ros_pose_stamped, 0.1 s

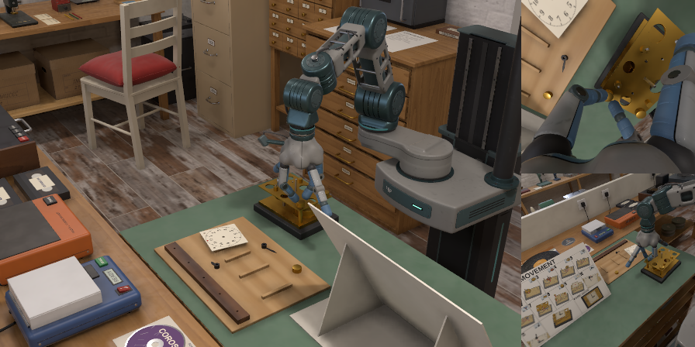R 472 -18 930, 0 0 -100, -99 11 0, 9, tips 0 -14 157, 124 0 138, 0 14 157, -124 0 138. Base. Camera 1292 1094 1725, -47 -75 -47, -84 54 -1
pose: {position: {x: 0.4722, y: -0.0176, z: 0.9305}, orientation: {x: 0.668, y: -0.744, z: 0.000, w: 0.000}}
gripper: {position: 0.0089}
thumb: {thumb_x: 0.0000, thumb_y: -0.0142, thumb_z: 0.1573}
index: {index_x: 0.1239, index_y: 0.0000, index_z: 0.1383}
middle: {middle_x: 0.0000, middle_y: 0.0137, middle_z: 0.1573}
ring: {ring_x: -0.1238, ring_y: 0.0000, ring_z: 0.1383}
base: {forward: 0.0000, left: 0.0000, turn_left: 0.000}

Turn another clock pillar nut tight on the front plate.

pose: {position: {x: 0.4729, y: -0.0178, z: 0.9273}, orientation: {x: 0.737, y: -0.676, z: 0.001, w: 0.000}}
gripper: {position: 0.0067}
thumb: {thumb_x: 0.0000, thumb_y: -0.0117, thumb_z: 0.1573}
index: {index_x: 0.1244, index_y: 0.0000, index_z: 0.1383}
middle: {middle_x: 0.0000, middle_y: 0.0113, middle_z: 0.1573}
ring: {ring_x: -0.1244, ring_y: 0.0000, ring_z: 0.1383}
